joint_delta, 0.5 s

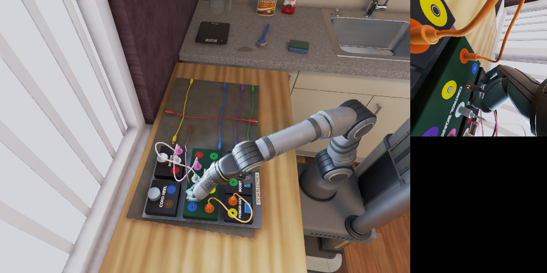R joints -9 6 19 92 -17 35 -38, 533 201 963, 52 -36 -77, 49 87 -7, 0, tips 13 29 90, 16 46 91, 5 37 53. Torso joints 356. Base. Camera 448 507 1623, 9 -61 -79, -99 -14 -1

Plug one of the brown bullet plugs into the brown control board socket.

R501499498518497482503499t505521487i504481486m500500500
